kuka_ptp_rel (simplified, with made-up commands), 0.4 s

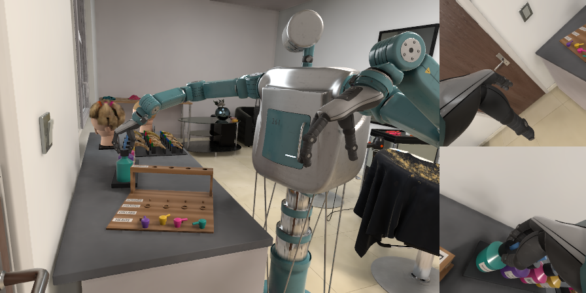R joints 77 66 -84 86 49 -62 70, 548 -490 151, 0 1 -100, 79 -61 0, 26, tips 15 26 124, 24 67 125, 6 67 125. L joints 39 69 -4 117 76 -91 14, 438 380 339, 0 0 -100, -97 26 0, 96, tips 15 12 123, 21 -106 124, 4 -106 125. Torso joints 366. Base. Camera 928 679 476, -58 -78 -24, -81 59 6

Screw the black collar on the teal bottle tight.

R: PTP_REL {A1 0.23, A2 -15.50, A3 4.43, A4 -16.40, A5 -2.36, A6 -28.28, A7 32.51}
R: GRIP(11.7)
L: PTP_REL {A1 0.08, A2 -0.03, A3 -0.07, A4 0.02, A5 -0.03, A6 -0.04, A7 0.04}
